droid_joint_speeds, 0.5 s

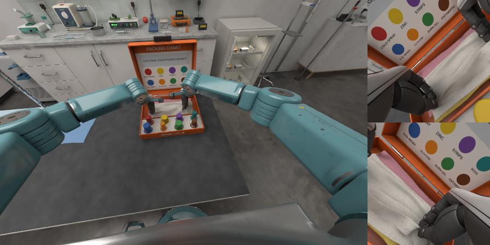R joints 81 14 -83 62 48 -64 55, 651 -85 37, -10 0 -99, 99 0 -10, 0, tips 14 33 124, 21 45 124, 3 45 125. L joints 82 20 -87 73 48 -65 62, 625 96 37, -10 -1 -100, -100 0 10, 0, tips 17 -44 124, 22 -58 125, 4 -51 124. Torso joints 273. Base. Head -8 52. Camera 156 -10 521, 61 -9 -79, -14 -99 0

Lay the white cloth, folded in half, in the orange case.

[-0.01, 0.02, 0.00, 0.05, -0.01, -0.02, 0.03, 1.00, -0.006, -0.057, 0.025, 0.006, 0.060, 0.021, -0.003, 0.042, 0.012, 0.00, 0.00, 0.00, 0.00, 0.00, -0.01, 0.00, 1.00, -0.007, 0.074, 0.030, 0.002, -0.040, 0.016, -0.001, -0.038, 0.012, 0.000, 0.000, 0.000, 0.000, 0.00, 0.00]
